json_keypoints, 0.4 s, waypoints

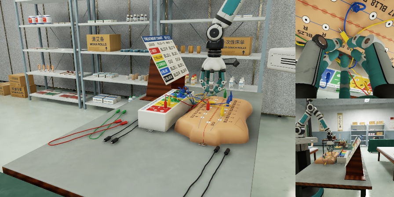R 355 324 134, 0 0 -100, -23 97 0, 26, tips 0 -21 147, 20 -7 146, 12 17 147, -12 16 146, -20 -6 147. Base. Camera -565 946 395, 91 -31 -27, -32 -95 -1
{"arm": {"points": [355.2, 324.4, 253.9, 360.0, 301.9, 133.9, 349.6, 346.3, 133.9], "thumb": [0.0, -20.7, 146.9], "index": [20.1, -6.8, 146.2], "middle": [12.4, 17.1, 146.7], "ring": [-12.4, 16.4, 146.2], "little": [-19.7, -6.3, 146.9]}, "base": [0.0, 0.0, 0.000]}

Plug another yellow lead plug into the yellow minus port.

{"arm": {"points": [355.8, 324.5, 252.7, 361.2, 300.2, 132.7, 349.9, 349.0, 132.8], "thumb": [0.0, -32.7, 145.9], "index": [20.6, -6.9, 146.7], "middle": [12.3, 17.4, 146.7], "ring": [-12.4, 17.0, 146.3], "little": [-20.3, -6.9, 146.3]}, "base": [0.0, -0.1, -0.001]}
